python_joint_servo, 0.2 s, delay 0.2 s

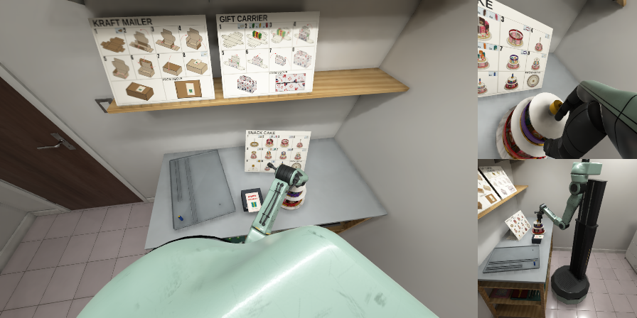R joints 73 11 106 -16 -83 24, 201 -540 1003, 0 0 -100, -17 -99 0, 24, tips 19 24 149, 20 84 150, 8 52 89, -13 48 80. Torso joints 788. Base. Head -43 52. Camera 82 -49 1761, 45 -42 -79, -68 -73 0
arm.servo_j([1.278, 0.189, 1.854, -0.278, -1.452, 0.412])
arm.gripper.move(0.024)
arm.move_thumb(0.019, 0.024, 0.149)
arm.move_index(0.020, 0.084, 0.150)
arm.move_middle(0.008, 0.052, 0.089)
arm.move_ring(-0.013, 0.048, 0.080)
torso.move(0.788)
base.move(0.000, 0.000, 0.000)
head.move(-0.749, 0.906)

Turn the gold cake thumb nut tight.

arm.servo_j([1.274, 0.196, 1.842, -0.272, -1.449, 0.407])
arm.gripper.move(0.026)
arm.move_thumb(0.019, 0.025, 0.149)
arm.move_index(0.020, 0.086, 0.150)
arm.move_middle(0.007, 0.052, 0.090)
arm.move_ring(-0.013, 0.048, 0.079)
base.move(0.000, 0.000, 0.001)
